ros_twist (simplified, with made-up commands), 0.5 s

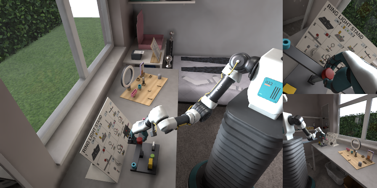R 564 -376 180, 0 1 -100, 67 -75 -1, 28, tips 14 26 124, 23 68 125, 6 69 124, -10 41 57, -22 41 51. Base. Camera 926 124 1002, -48 -61 -63, -76 64 -4

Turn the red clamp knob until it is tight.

twist: {linear: {x: 0.001, y: 0.000, z: -0.001}, angular: {x: 0.00, y: 0.00, z: -1.86}}
gripper: {position: 0.010}
thumb: {thumb_x: 0.008, thumb_y: 0.063, thumb_z: -0.032}
index: {index_x: -0.003, index_y: -0.032, index_z: -0.012}
middle: {middle_x: -0.001, middle_y: -0.031, middle_z: -0.015}
ring: {ring_x: 0.000, ring_y: 0.002, ring_z: 0.000}
little: {little_x: 0.000, little_y: 0.000, little_z: 0.000}
cmd_vel: {linear: {x: 0.000, y: 0.000}, angular: {z: 0.000}}
